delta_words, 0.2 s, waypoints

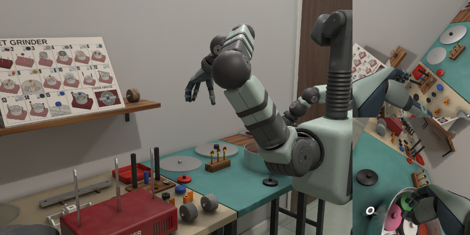R 404 474 1386, 0 100 0, -99 0 11, 16, tips 12 25 104, 20 54 105, 5 54 105, -8 35 47. L 83 203 1114, 0 100 0, 64 0 -77, 81, tips 13 10 103, 18 -89 104, 3 -89 105, -11 -90 102. Base. Camera 573, -1 23 97, 100 2 0

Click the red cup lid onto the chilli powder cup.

R left 43 up 28 near 9 tipaway 2 open 4t501498500i500502500m500502500r500498505 L left 1 tipaway 0
